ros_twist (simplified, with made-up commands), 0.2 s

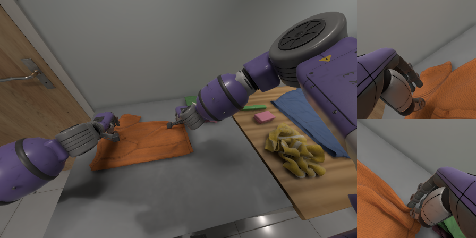R 579 -105 813, 18 0 -98, 98 -1 18, 0, tips 16 45 121, 25 55 125, 4 54 124, -13 50 122. L 558 193 862, 32 0 -95, -95 0 -32, 19, tips 13 -29 123, 22 -64 126, 4 -63 126, -12 -63 122. Base. Head -11 47. Camera 174 -16 1281, 67 -14 -73, -20 -98 0

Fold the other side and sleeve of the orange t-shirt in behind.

right_twist: {linear: {x: 0.030, y: -0.004, z: 0.001}, angular: {x: -0.02, y: 0.17, z: 0.00}}
right_gripper: {position: 0.000}
right_thumb: {thumb_x: 0.000, thumb_y: 0.000, thumb_z: 0.000}
right_index: {index_x: 0.000, index_y: 0.000, index_z: 0.000}
right_middle: {middle_x: 0.000, middle_y: 0.000, middle_z: 0.000}
right_ring: {ring_x: 0.000, ring_y: 0.000, ring_z: 0.000}
left_twist: {linear: {x: 0.087, y: 0.005, z: -0.005}, angular: {x: -0.03, y: 0.29, z: 0.00}}
left_gripper: {position: 0.024}
left_thumb: {thumb_x: 0.002, thumb_y: 0.012, thumb_z: 0.002}
left_index: {index_x: -0.001, index_y: -0.011, index_z: 0.002}
left_middle: {middle_x: 0.000, middle_y: -0.008, middle_z: 0.001}
left_ring: {ring_x: 0.000, ring_y: -0.011, ring_z: 0.000}
cmd_vel: {linear: {x: 0.000, y: 0.000}, angular: {z: 0.00}}
head: {pan: 0.00, tilt: 0.00}
